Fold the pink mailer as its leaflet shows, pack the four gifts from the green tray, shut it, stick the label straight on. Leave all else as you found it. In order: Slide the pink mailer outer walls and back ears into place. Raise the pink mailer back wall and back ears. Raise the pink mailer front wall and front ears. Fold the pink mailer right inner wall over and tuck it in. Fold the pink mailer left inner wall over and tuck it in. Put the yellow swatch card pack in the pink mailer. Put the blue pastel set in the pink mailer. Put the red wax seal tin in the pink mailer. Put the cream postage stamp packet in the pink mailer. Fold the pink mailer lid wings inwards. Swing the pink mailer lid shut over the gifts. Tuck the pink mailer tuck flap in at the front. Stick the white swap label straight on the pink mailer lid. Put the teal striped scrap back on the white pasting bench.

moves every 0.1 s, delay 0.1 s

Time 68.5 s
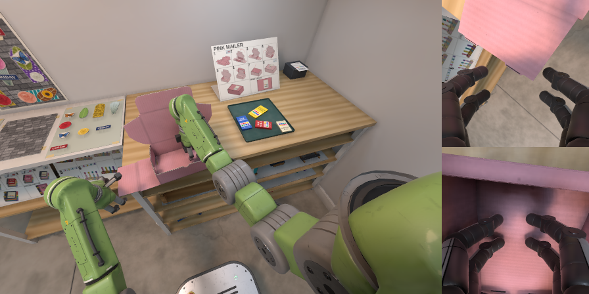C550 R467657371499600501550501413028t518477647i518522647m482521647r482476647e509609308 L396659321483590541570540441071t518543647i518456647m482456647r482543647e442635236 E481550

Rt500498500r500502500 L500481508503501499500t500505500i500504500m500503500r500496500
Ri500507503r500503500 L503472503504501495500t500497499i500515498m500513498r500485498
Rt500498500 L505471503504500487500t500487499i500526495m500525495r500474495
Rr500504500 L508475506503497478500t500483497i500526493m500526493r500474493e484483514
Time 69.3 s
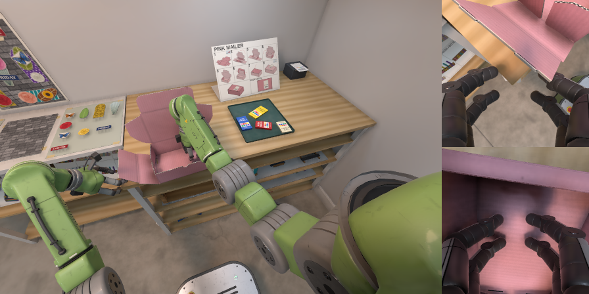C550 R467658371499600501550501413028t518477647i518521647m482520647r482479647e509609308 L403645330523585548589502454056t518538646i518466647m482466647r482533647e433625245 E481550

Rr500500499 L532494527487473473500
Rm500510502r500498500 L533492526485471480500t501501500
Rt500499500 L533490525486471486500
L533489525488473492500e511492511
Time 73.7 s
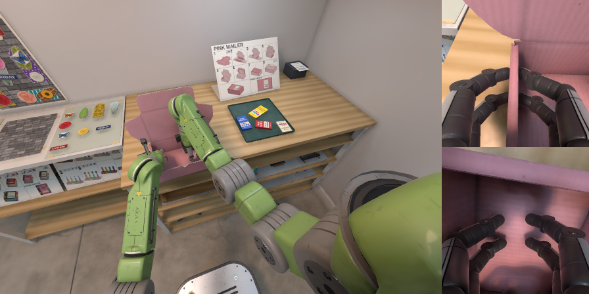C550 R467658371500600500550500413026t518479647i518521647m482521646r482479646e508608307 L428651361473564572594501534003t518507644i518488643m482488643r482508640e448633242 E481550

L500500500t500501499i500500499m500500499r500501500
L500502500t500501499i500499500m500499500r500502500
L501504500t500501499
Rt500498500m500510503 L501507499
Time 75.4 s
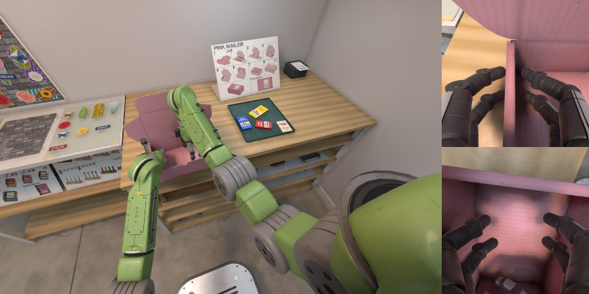C551 R468648369500600500550500414074t518457646i518546647m482549647r482464647e509604306 L428652361473565571594500535017t518514646i518481646m482481646r482516646e448633242 E481550

R531472487501502502500t500493500m500498500r500491500e521489485 L500499499e500502499
R541483485502504503500t500505501m500498500e529495477 L498500504t500505502i500497502r500504502e500503501
R546494483503506504500t500508502e532505472 L495500510
R548503482503507505500t500506501 L491501518499501500500
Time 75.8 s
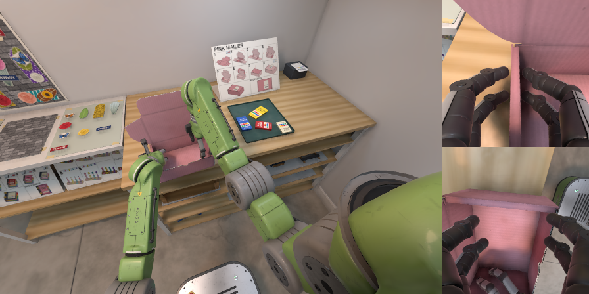C550 R479639365496600503547504412086t518446646i518548647m482549647r482453647e517601300 L428653362473564572594500535016t518516646i518484646m482484646r482516646e448634242 E481550

R547508483503507506500 L486500525
R544512484503506505500 L483500531500501500500
R542513484503505504500 L481499535501502500500
R538513485502505503500e519523476 L479499536501502500500e494493519
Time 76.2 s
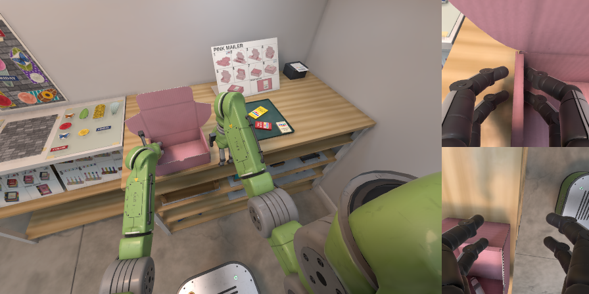C550 R501643358487599510536514408081t518452647i518548647m482549647r482452647e531611286 L421653374474565572594500533018t518516647i518483647m482484646r482517647e445632253 E481550

R533512487502504502500 L479499535
R520508492 L481499533500501500500
R507502497500500500500 L484499529500502500500
L488500521
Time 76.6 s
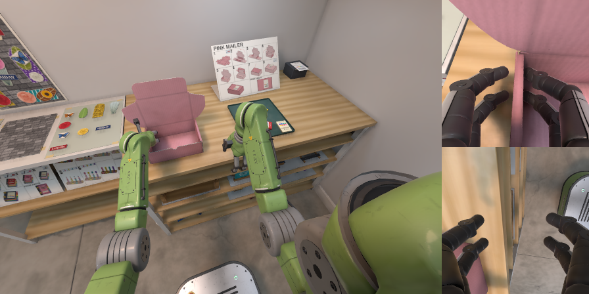C550 R512646354484598514531518407080t518452647i518548647m482549647r482452647e537617277 L414652388476565572595500532018t518516647i518483647m482484646r482517647e441625268 E481550

L493500513
L497499505
hold
hold
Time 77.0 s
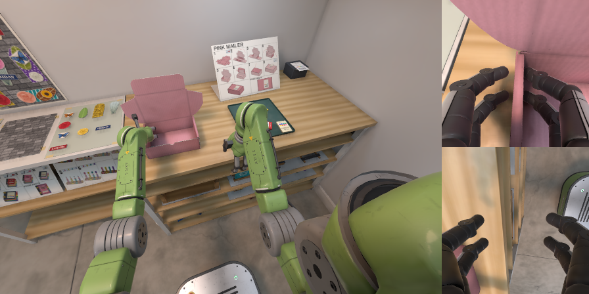C551 R512646354485598513531517407080t518452647i518548647m482549647r482452647e537617277 L410652395477565573595500530018t518517647i518483647m482484646r482517647e439621274 E481550

L500500499
hold
hold
L499500499
R500499498
L499500498
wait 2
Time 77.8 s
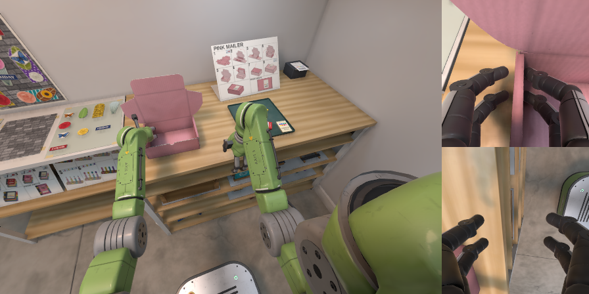C551 R512646353485598513531517407080t518452647i518548647m482549647r482452647e537617277 L410652395477565573595500530018t518517647i518483647m482484646r482517647e439622274 E481550

hold
Lt500506500i500495500m500494500r500505500
L500499499t500513499i500489499m500488500r500511500
L500497498t500511500i500490500
L501493496t500506500r500507500
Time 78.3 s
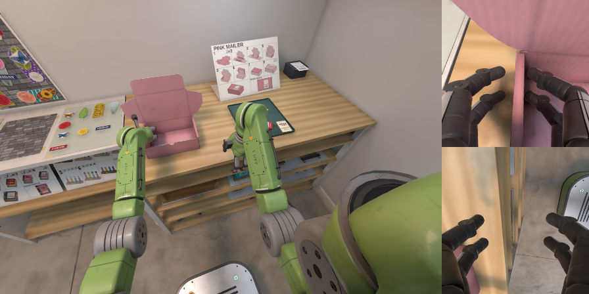C551 R512646353485598513531517407080t518452647i518548647m482549647r482452647e537617277 L410652394477565573595500530033t518526646i518477646m482476646r482523647e439621274 E481550

L503480491t500501500i500497500
R500499499 L505466486
L507459478
L509460471500501500500
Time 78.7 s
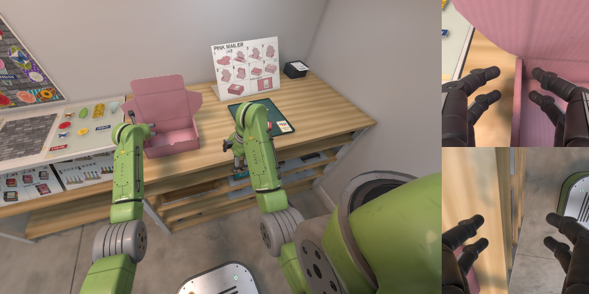C551 R512646353485598513531517407080t518452647i518548647m482549647r482452647e537617277 L411642390477564573595500530040t518528646i518472647m482472646r482528647e440621271 E481550

L508472468497506502500
L506487467493512504500
L503497465491516505500
L502501462490518506500
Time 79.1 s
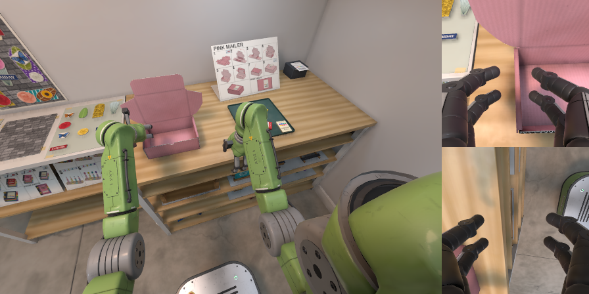C550 R512646353485598513531517407080t518452647i518548647m482549647r482452647e537617277 L414633376483568572598506519041t518528646i518472647m482472646r482528647e440621263 E481550

L501504459489519507500
L500506457488520507500
L498508457487522507500e496500485
L498509456487523507500e496500487
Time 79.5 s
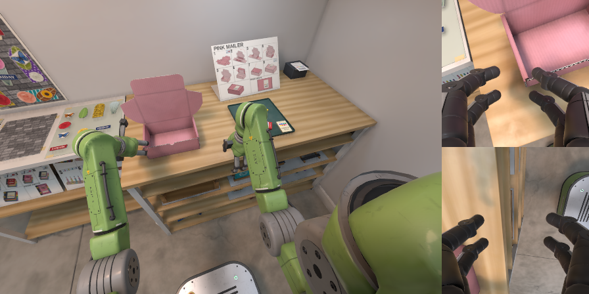C550 R512646354485598513531517407080t518452647i518548647m482549647r482452647e537617277 L415635359494577564598517489041t518528646i518472647m482472646r482528647e439622254 E481550

L498510457487523508500e497499488
L497511458486523508500e498498491
Re500501500 L497511458486523508500e498495491
L497511460486523508500
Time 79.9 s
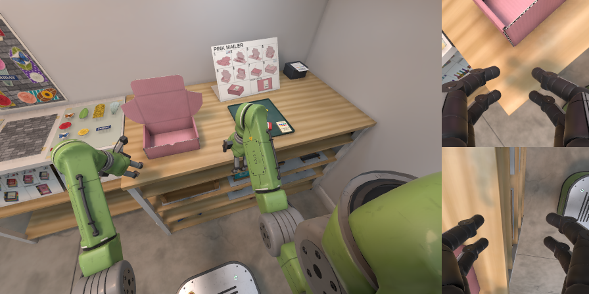C550 R512647354485598513531517407080t518452647i518548647m482549647r482452647e537617277 L414641340503587548586523453041t518528646i518472647m482472646r482528647e438623248 E481550

L497511463486523508500
L497511466487523507500
L498509472487523507500
L498507479487521507500
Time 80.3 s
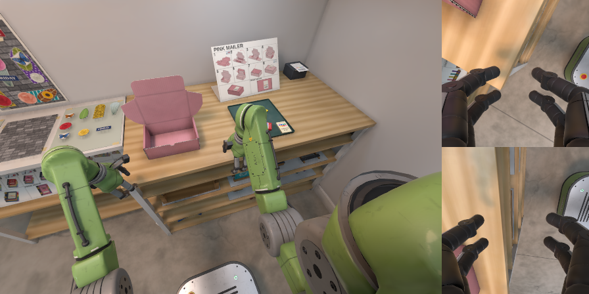C550 R512647354485598513531517407080t518452647i518548647m482549647r482452647e537618277 L413645326506594532565521427041t518528646i518472647m482472646r482528647e439622244 E481550

L499503488492513505500
L500501495497505502500
hold
hold
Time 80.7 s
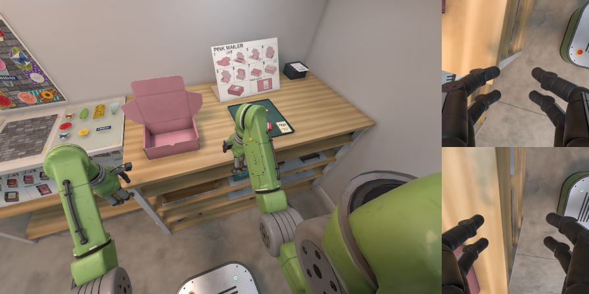C550 R512647354485598513531517407080t518452647i518548647m482549647r482452647e537618277 L412648320504598520548516414041t518528646i518472647m482472646r482528647e439619244 E481550

L500499499
R500495499 L500495499
R500487499e500489502 L500487499e499489502
R500479499e500481502 L500480499e499481502
R501474499e500476502 L501474499e499475502
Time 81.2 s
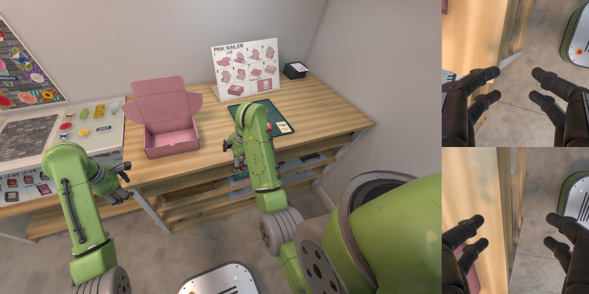C551 R512646354485598513531517407080t518452647i518548647m482549647r482452647e537616277 L412646320504598520548516414041t518528646i518472647m482472646r482528647e439618244 E481550

R501474499e500476502 L501474499e499475502
R501476499e500476501 L500476499e499477501
R500478499e500477501 L500477499e499478501
R500479499e500478501 L500478499e500478501
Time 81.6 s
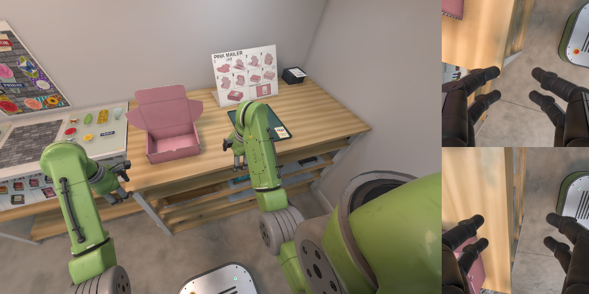C550 R512645354485598513531517407080t518452647i518548647m482549647r482452647e537615278 L412645320504598520548515414041t518528646i518472647m482472646r482528647e439617245 E481550

R500483499e500482500 L500484499e500482500
R500491499e500490500 L501492499e501489500
Le500496500
hold
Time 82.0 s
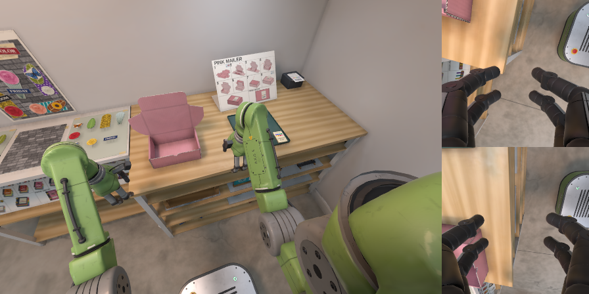C550 R512646354485598513531517407080t518452647i518548647m482549647r482452647e537617277 L412646320504598520548515414041t518528646i518472647m482472646r482528647e439618244 E481550

hold
L500499499
hold
B505498500
B515495499
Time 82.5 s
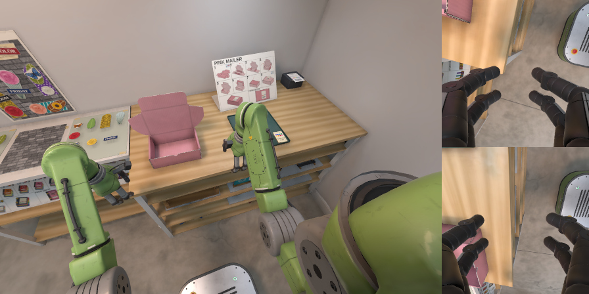C550 R512646354485598513531517407080t518452647i518548647m482549647r482452647e537617277 L412646320504598520548515414041t518528646i518472647m482472646r482528647e439618244 E481550

B528491497
B539487496
B546485496
B550484495
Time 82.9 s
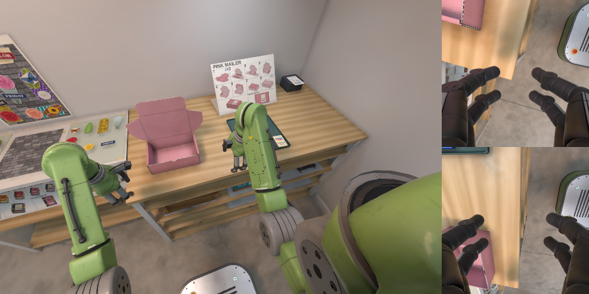C550 R512645355485598514531518407080t518452647i518548647m482549647r482452647e537617280 L412646321504598521548516414041t518528646i518472647m482472646r482528647e439618247 E481550

B549483495
B545484496
B538487497
B528491497
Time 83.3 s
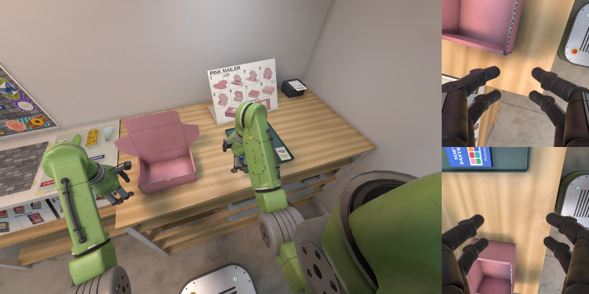C551 R512646353485598513531517407080t518452647i518548647m482549647r482452647e537617276 L413647319504598520548515413041t518528646i518472647m482472646r482528647e439618243 E481550

B516495498
hold
hold
hold
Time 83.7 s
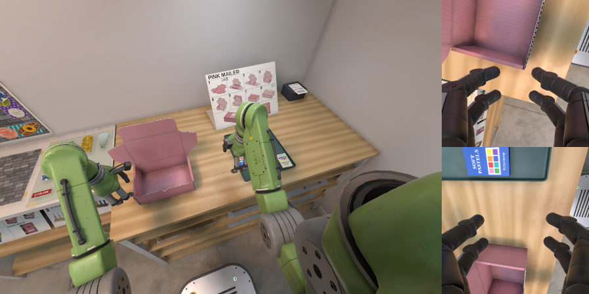C551 R512646352485598513531517407080t518452647i518548647m482549647r482452647e537617275 L413646319504598520548515414041t518528646i518472647m482472646r482528647e439618242 E481550

hold
hold
hold
hold
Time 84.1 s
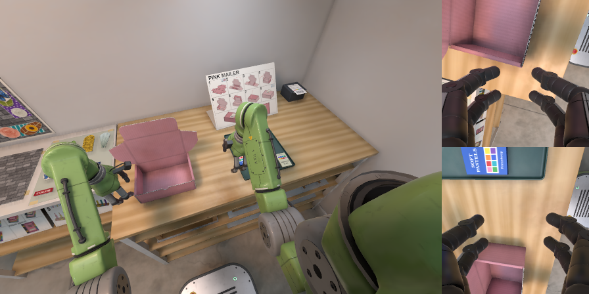C550 R512646354485598513531517407080t518452647i518548647m482549647r482452647e537617278 L412646320504598520548516414041t518528646i518472647m482472646r482528647e439618245 E481550

hold
hold
R509501511500498499500t500496500i500504500m500504500r500496500
R518505525499495498500
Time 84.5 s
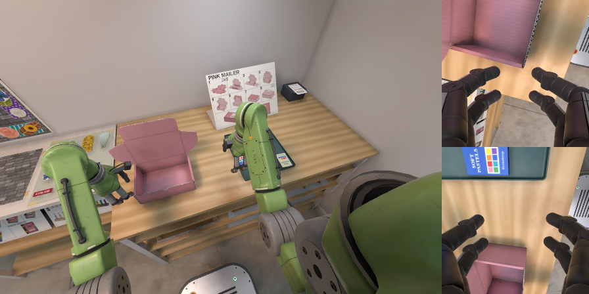C551 R512646353485598513531517407080t518452647i518548647m482549647r482452647e537617277 L412646320504598520548515414041t518528646i518472647m482472646r482528647e439618244 E481550

R522507533498493497500t500497500m500503500
R525507536498491496500
R526507537499489495500r500499500
R527507537499488495500
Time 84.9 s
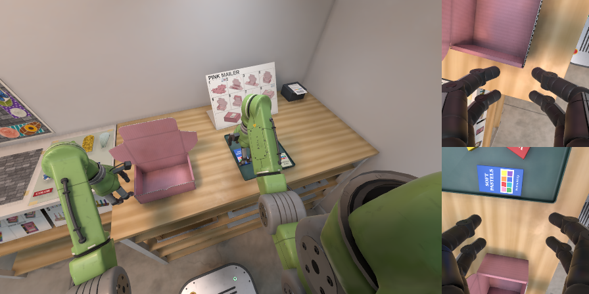C550 R519648364487599509540514409088t518448647i518552647m482552647r482449647e538613289 L412646320504598520548516414041t518528646i518472647m482472646r482528647e439618244 E481550

R527508538499487495500
R528509539499487494500
R527510539499488494500
R527511539499489495500
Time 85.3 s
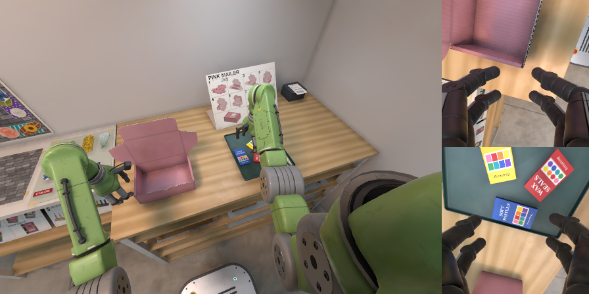C550 R532653383494600503558506419088t518448647i518552647m482552647r482448647e540607306 L412646320504598520548516414041t518528646i518472647m482472646r482528647e439618244 E481550

R526513537500492496500
R524515534500494497500
R520519527
R516521521
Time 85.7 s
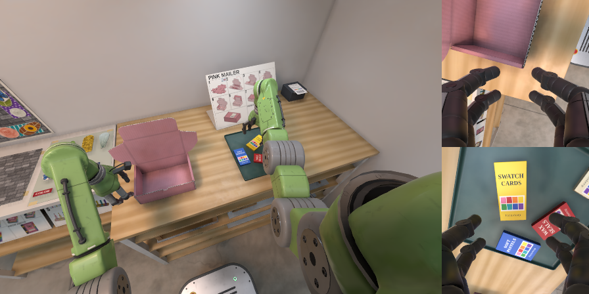C551 R543659399499600498569499427088t518448647i518552647m482552647r482448647e543599322 L412646320504598520548516414041t518528646i518472647m482472646r482528647e439618244 E481550

R508514511
hold
hold
hold
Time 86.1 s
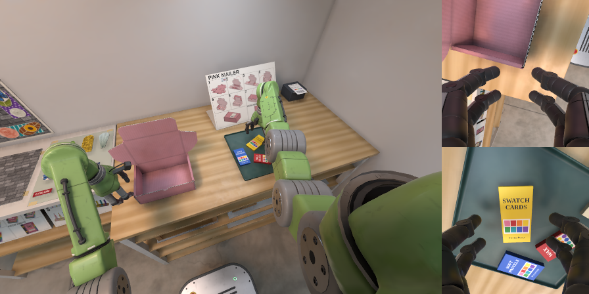C551 R547665405500600499569499428088t518448647i518552647m482552647r482448647e545598328 L412646320504598520548516414041t518528646i518472647m482472646r482528647e439618243 E481550

R500499499501500500500
R500500499
R501507498t500505500i500495500m500496500r500505500
R501520496
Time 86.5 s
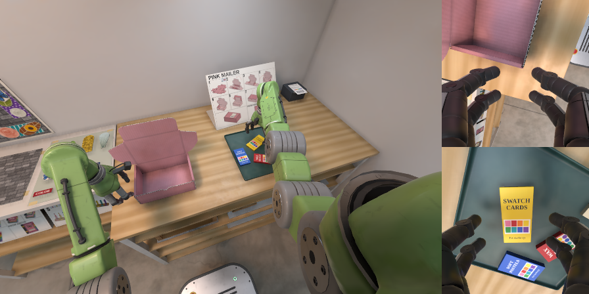C551 R548665405500600500569500428088t518448647i518552647m482552647r482448647e545598328 L412646320504598520548516414041t518528646i518472647m482472646r482528647e439618244 E481550

R501525496i500495500m500496500r500505500
R501520496t500502500i500495500m500496500r500505500
R501513498i500495500m500496500r500505500
R500509498t500502500i500495500m500495500r500505500
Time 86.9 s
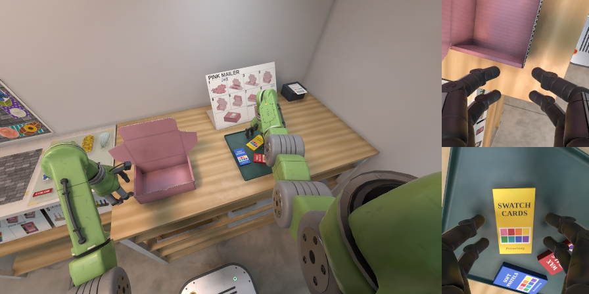C551 R548674404500600500569500428077t518453647i518546647m482547647r482454647e545602327 L412646320504598520548516414041t518528646i518472647m482472646r482528647e439618244 E481550

R500505499t500503500i500495500m500495500r500505500
R499503498t500504500i500495500m500495500r500505500
R500502498t500504500i500495500m500495500r500505500
Rt500505500i500495500m500495500r500505500
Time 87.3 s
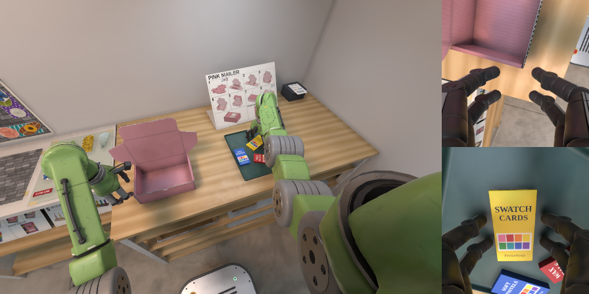C551 R548677404500600500569500428068t518456647i518541647m482543647r482460647e545603327 L412646320504598520548516414041t518528646i518472647m482472646r482528647e439618244 E481550

R499502499t500505500i500495500m500495500r500505500
R499502499t500505500i500495500m500495500r500505500 L500500500
Rt500505500i500495500m500495500r500505500
Rt500505500i500495500m500495500r500505500
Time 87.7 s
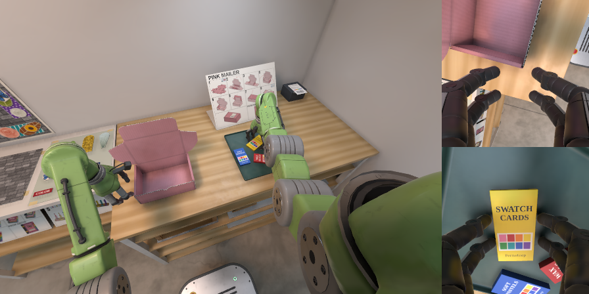C550 R548677404500600500569500428058t518462647i518536647m482539647r482464647e545603328 L412646320504598520548516414041t518528646i518472647m482472646r482528647e439618244 E481550

R500499498t500505500i500495500m500495500r500505500
R500495498t500500499i500499500m500495500r500501500
R500487498t500501500i500498500m500499500r500502500
R500475499t500507499i500490498m500491499r500510498
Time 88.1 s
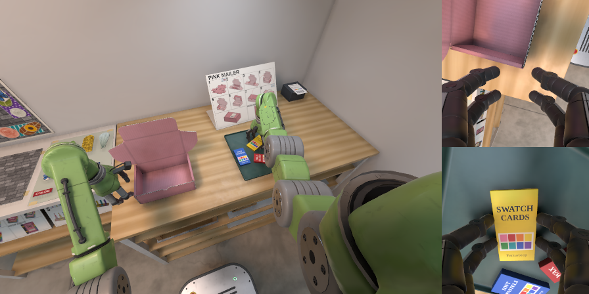C551 R548677404500600500569500428053t518465647i518535647m482536647r482466647e545603327 L412646320504598520548515414041t518528646i518472647m482472646r482528647e439618244 E481550

R500476498t500513498i500482496m500484497r500518496
R500486498t500516496i500478494m500479495r500522494
hold
Rt500514497
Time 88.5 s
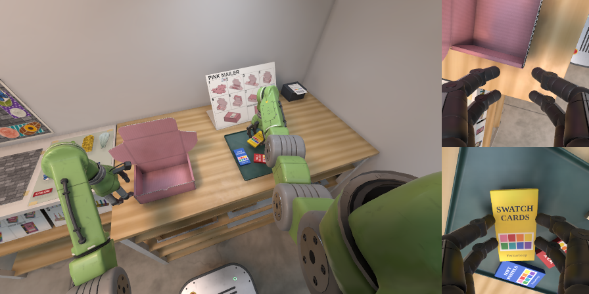C551 R548669404500600501569501428051t518467646i518534646m482534647r482468646e545601326 L412646320504598520548516414041t518528646i518472647m482472646r482528647e439618244 E481550

Ri500478495
R498492498500501500500
R495479496
R488472492500502500500
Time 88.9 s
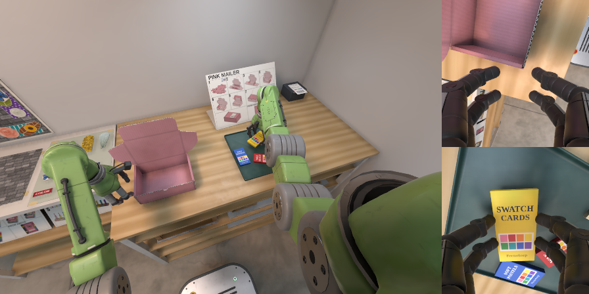C551 R548668404500600500569500427050t518467646i518534646m482534646r482468646e545601326 L412646320504598520548515414041t518528646i518472647m482472646r482528647e439618244 E481550

R479472487500503500500
R471477483499504500500
R464482479499504500500
R459488476499505500500
